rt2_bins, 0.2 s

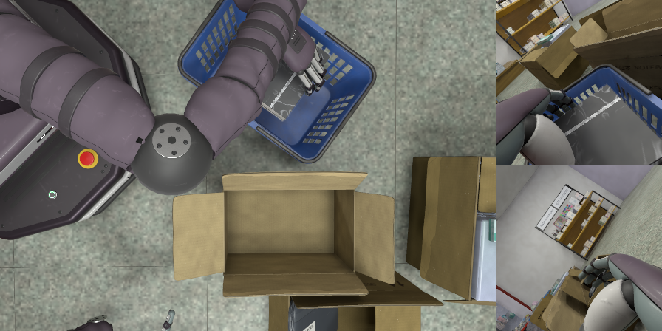R 680 -51 292, -5 99 14, 100 5 4, 114, tips 15 -24 137, 21 109 141, 4 109 141, -13 110 136, -28 111 118. L 402 532 264, 3 -7 -100, -99 -16 -2, 114, tips 15 27 136, 21 -118 136, 4 -118 136, -12 -118 132, -28 -113 116. Camera 473 316 1076, 3 0 -100, 71 70 2

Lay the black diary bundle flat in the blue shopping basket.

0 128 128 128 128 128 128 0 128 128 128 128 128 128 128 128 128 128 128 128 128 128 128 128 128 96 129 127 128 0 128 128 128 128 128 128 128 128 128 128 128 128 128 128 128
